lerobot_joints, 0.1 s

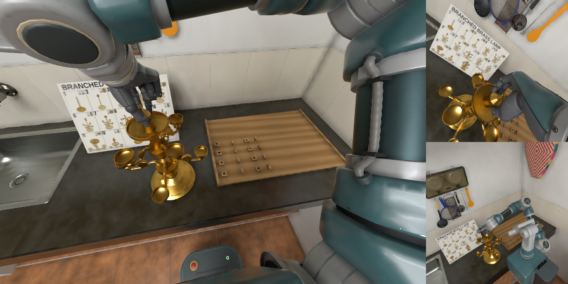R joints 132 15 -93 112 94 -87 96, 412 98 332, 0 0 -100, 100 0 0, 28, tips 8 24 123, 25 66 125, 6 67 125, -10 42 56, -22 42 51. Torso joints 723. Base. Head -10 50. Camera 129 -15 544, 63 -11 -77, -18 -98 0
{"j1.pos": 132.2, "j2.pos": 15.4, "j3.pos": -92.8, "j4.pos": 112.1, "j5.pos": 94.0, "j6.pos": -86.6, "j7.pos": 96.4, "grip.pos": 29, "thumb_x.pos": 8.0, "thumb_y.pos": 24.0, "thumb_z.pos": 123.4, "index_x.pos": 25.2, "index_y.pos": 66.4, "index_z.pos": 124.8, "middle_x.pos": 5.7, "middle_y.pos": 66.9, "middle_z.pos": 124.7, "ring_x.pos": -10.0, "ring_y.pos": 41.9, "ring_z.pos": 56.0, "little_x.pos": -21.8, "little_y.pos": 42.3, "little_z.pos": 51.0, "t1.pos": 722.7, "forward.pos": 0.0, "left.pos": 0.0, "turn_left.pos": 0.0, "pan.pos": -10.1, "tilt.pos": 50.0}

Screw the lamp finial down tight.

{"j1.pos": 132.3, "j2.pos": 15.4, "j3.pos": -92.7, "j4.pos": 112.1, "j5.pos": 94.2, "j6.pos": -86.7, "j7.pos": 97.0, "grip.pos": 31, "thumb_x.pos": 9.0, "thumb_y.pos": 22.9, "thumb_z.pos": 123.4, "index_x.pos": 24.8, "index_y.pos": 67.9, "index_z.pos": 124.7, "middle_x.pos": 5.8, "middle_y.pos": 68.1, "middle_z.pos": 124.7, "ring_x.pos": -10.6, "ring_y.pos": 41.9, "ring_z.pos": 56.2, "little_x.pos": -21.0, "little_y.pos": 41.6, "little_z.pos": 51.3, "t1.pos": 722.7, "forward.pos": 0.1, "left.pos": 0.1, "turn_left.pos": 0.0, "pan.pos": -10.1, "tilt.pos": 50.0}
